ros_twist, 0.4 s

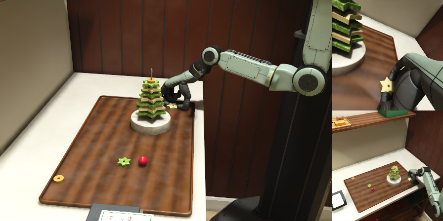R 250 -413 3, 15 5 -99, 33 -95 0, 19, tips 22 28 128, 23 81 130, 8 52 89, -13 48 79. Base. Camera 1125 385 624, -64 -61 -47, -70 71 4

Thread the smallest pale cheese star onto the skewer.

twist: {linear: {x: 0.008, y: 0.002, z: 0.071}, angular: {x: 0.00, y: 0.00, z: 0.07}}
gripper: {position: 0.013}
thumb: {thumb_x: 0.000, thumb_y: 0.003, thumb_z: 0.000}
index: {index_x: 0.000, index_y: -0.004, index_z: -0.001}
middle: {middle_x: 0.000, middle_y: -0.001, middle_z: -0.013}
ring: {ring_x: 0.000, ring_y: 0.000, ring_z: -0.011}
cmd_vel: {linear: {x: 0.000, y: 0.000}, angular: {z: 0.000}}
